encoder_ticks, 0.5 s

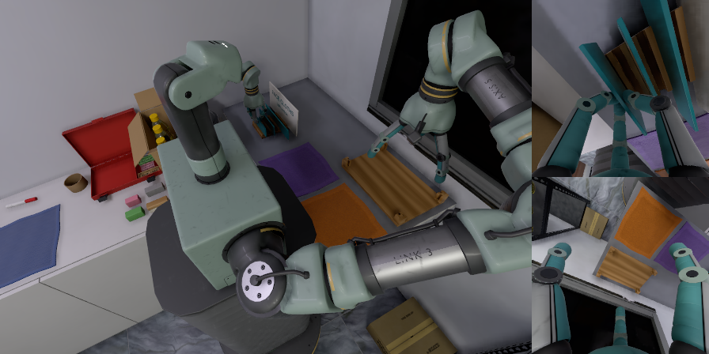R joints 116 25 -84 97 -111 130 119, 444 -89 396, 0 0 -100, 0 100 0, 142, tips 0 -82 147, 71 41 147, -71 41 147. L joints 95 94 -112 95 -117 86 -23, 313 608 73, 0 0 -100, 100 1 0, 1, tips 0 12 146, 5 -5 146, -5 -5 146. Torso joints 471. Base. Camera 24 -355 851, 18 62 -77, 91 -41 -12
3363,2334,1094,3151,783,3524,3407,142,0,-82,147,71,41,147,-71,41,147,3124,3119,776,3134,713,3029,1787,1,0,12,146,5,-5,146,-5,-5,146,471,0,0,2048

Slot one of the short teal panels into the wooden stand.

3363,2334,1094,3149,783,3524,3405,142,0,-82,147,71,41,147,-71,41,147,3138,3109,878,3327,637,3187,1873,18,0,-10,134,-18,11,127,17,11,128,471,0,0,2048
